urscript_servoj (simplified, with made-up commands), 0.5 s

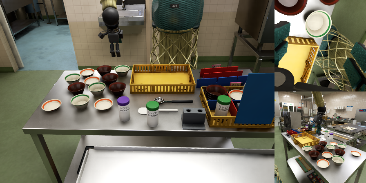R joints 134 19 10 105 -31 -60 -80, 644 -299 219, -40 -8 -91, -90 -16 41, 100. Torso joints 756. Base. Camera 1756 103 697, -80 -21 -56, -22 97 -4
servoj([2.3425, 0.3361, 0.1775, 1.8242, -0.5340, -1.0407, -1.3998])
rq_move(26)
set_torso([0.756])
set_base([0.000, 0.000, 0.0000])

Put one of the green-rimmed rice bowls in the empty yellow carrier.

servoj([2.2745, 0.3059, 0.1938, 1.8239, -0.5824, -0.9851, -1.4344])
rq_move(191)
set_base([0.000, 0.000, 0.0001])
